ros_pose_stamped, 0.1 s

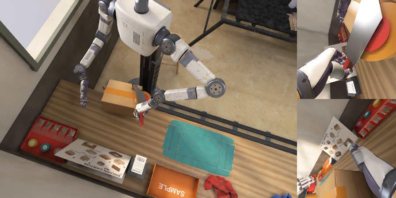R 486 -76 985, -7 100 -5, 94 5 -34, 29, tips 55 104 75, 27 144 97, 4 153 102, -17 145 98, -40 123 85. L 400 291 1029, 44 27 -86, -52 86 1, 15, tips 19 -31 124, 21 -63 126, 4 -59 125, -13 -55 121, -28 -56 109. Base. Camera 707 499 2241, -33 -19 -92, -61 79 6
right_pose: {position: {x: 0.4864, y: -0.0761, z: 0.9852}, orientation: {x: -0.578, y: -0.437, z: -0.376, w: 0.578}}
right_gripper: {position: 0.0294}
right_thumb: {thumb_x: 0.0551, thumb_y: 0.1040, thumb_z: 0.0745}
right_index: {index_x: 0.0266, index_y: 0.1435, index_z: 0.0968}
right_middle: {middle_x: 0.0044, middle_y: 0.1533, middle_z: 0.1018}
right_ring: {ring_x: -0.0173, ring_y: 0.1450, ring_z: 0.0976}
right_little: {little_x: -0.0398, little_y: 0.1227, little_z: 0.0849}
left_pose: {position: {x: 0.3999, y: 0.2908, z: 1.0288}, orientation: {x: -0.257, y: 0.929, z: 0.074, w: 0.256}}
left_gripper: {position: 0.0151}
left_thumb: {thumb_x: 0.0193, thumb_y: -0.0306, thumb_z: 0.1237}
left_index: {index_x: 0.0212, index_y: -0.0625, index_z: 0.1259}
left_middle: {middle_x: 0.0038, middle_y: -0.0589, middle_z: 0.1251}
left_ring: {ring_x: -0.0129, ring_y: -0.0546, ring_z: 0.1214}
left_little: {little_x: -0.0278, little_y: -0.0557, little_z: 0.1091}
base: {forward: 0.0000, left: 0.0000, turn_left: 0.000}

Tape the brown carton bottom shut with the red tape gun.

right_pose: {position: {x: 0.4863, y: -0.0767, z: 0.9853}, orientation: {x: -0.578, y: -0.437, z: -0.377, w: 0.578}}
right_thumb: {thumb_x: 0.0550, thumb_y: 0.1040, thumb_z: 0.0745}
right_index: {index_x: 0.0268, index_y: 0.1432, index_z: 0.0971}
right_middle: {middle_x: 0.0045, middle_y: 0.1533, middle_z: 0.1019}
right_ring: {ring_x: -0.0172, ring_y: 0.1443, ring_z: 0.0979}
right_little: {little_x: -0.0402, little_y: 0.1231, little_z: 0.0845}
left_pose: {position: {x: 0.3810, y: 0.2781, z: 1.0103}, orientation: {x: -0.249, y: 0.905, z: 0.094, w: 0.331}}
left_gripper: {position: 0.0000}
left_thumb: {thumb_x: 0.0202, thumb_y: -0.0710, thumb_z: 0.1032}
left_index: {index_x: 0.0200, index_y: -0.0397, index_z: 0.1165}
left_middle: {middle_x: 0.0047, middle_y: -0.0489, middle_z: 0.1197}
left_ring: {ring_x: -0.0109, ring_y: -0.0465, ring_z: 0.1184}
left_little: {little_x: -0.0272, little_y: -0.0552, little_z: 0.1090}
base: {forward: 0.0001, left: -0.0001, turn_left: 0.000}
